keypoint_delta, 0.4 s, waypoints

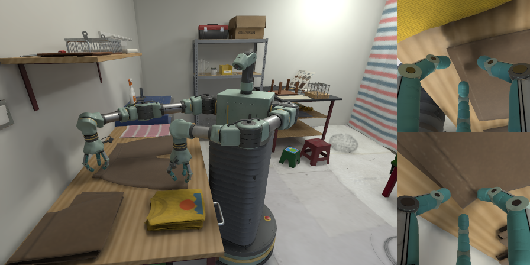R -517 542 846, 0 100 0, 34 0 -94, 45, tips 0 -31 147, 26 15 147, -27 15 147. L -85 543 750, 0 100 0, -96 0 -28, 45, tips 0 31 147, 26 -15 147, -26 -15 147. Base. Camera 1379, 0 39 92, 100 1 0

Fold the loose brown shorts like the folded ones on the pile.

R497540497498499504502499496t500501500i500500500m500500500 L498538502496500498504500500t500500500i500500500m500500500 B500500500
